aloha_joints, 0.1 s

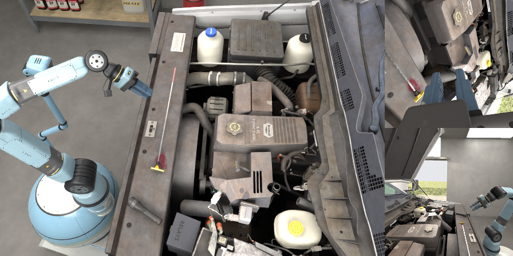R joints -20 -29 25 111 -25 57 -37, 444 266 1398, 78 5 -62, 62 -2 78, 22. Camera 842 -426 2322, -16 53 -83, 96 29 0
[-0.350, -0.502, 0.444, 1.938, -0.437, 0.999, -0.644, 0.23]

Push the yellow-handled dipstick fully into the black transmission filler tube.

[-0.235, -0.532, 0.491, 1.938, -0.348, 0.970, -0.329, 0.23]
